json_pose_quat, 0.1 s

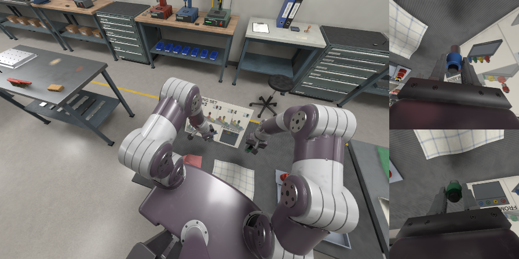R 435 -79 155, 0 0 -100, -20 98 0, 36. L 382 155 151, 28 -26 -92, 69 73 0, 36. Base. Camera 2 39 853, 46 27 -85, 51 -86 0
{"right": {"position": [0.435, -0.079, 0.155], "rotation": [0.000, 0.100, -0.995, 0.001], "gripper": 0.036}, "left": {"position": [0.382, 0.155, 0.151], "rotation": [0.180, 0.361, 0.912, -0.072], "gripper": 0.036}, "base": [0.000, 0.000, 0.000]}

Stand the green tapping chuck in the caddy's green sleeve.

{"right": {"position": [0.435, -0.079, 0.156], "gripper": 0.024}, "left": {"position": [0.382, 0.155, 0.152], "gripper": 0.024}, "base": [0.001, -0.052, 0.018]}
